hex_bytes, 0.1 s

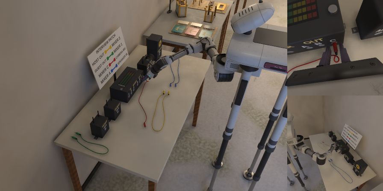R 7 1307 1721, -56 79 25, 40 -1 92, 26. Base. Camera 1361, 0 65 76, 100 0 0

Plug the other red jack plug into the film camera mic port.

7F77AD75F8478007A8C42800800800
